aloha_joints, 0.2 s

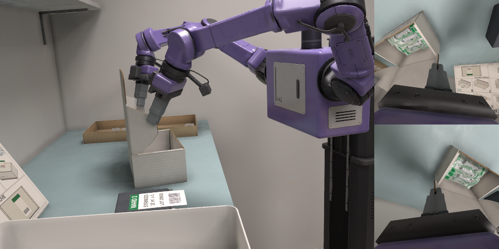R joints 135 39 52 92 -37 -78 27, 581 -182 194, 26 17 -95, -57 82 -1, 3. L joints 141 37 46 101 -43 -56 23, 579 133 199, 40 -30 -86, 60 80 0, 3. Torso joints 692. Base. Camera 706 1081 391, -21 -95 -22, -97 23 -7
[2.465, 0.651, 0.795, 1.757, -0.742, -0.971, 0.408, 0.03, 2.349, 0.684, 0.909, 1.605, -0.646, -1.361, 0.480, 0.03, 0.692, 0.000, 0.000, 0.000]

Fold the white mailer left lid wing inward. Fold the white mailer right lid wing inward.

[2.559, 0.539, 0.719, 1.811, -0.796, -0.906, 0.694, 0.06, 2.415, 0.625, 0.845, 1.651, -0.668, -1.311, 0.711, 0.06, 0.692, 0.000, 0.000, 0.000]
